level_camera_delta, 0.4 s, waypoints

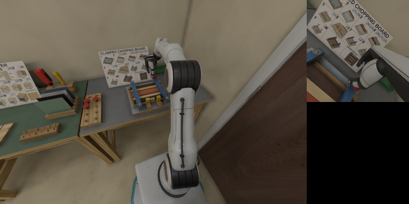R -27 482 799, 0 100 1, -48 -1 88, 36, tips 28 24 178, 22 101 178, 9 62 105, -14 57 94, -30 56 85. Base. Head -19 47. Camera 595, 0 73 68, 100 0 0

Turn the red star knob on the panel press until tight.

R526501523500492501487t494513498i501499500m500500499r500500500l500500499 B500500500
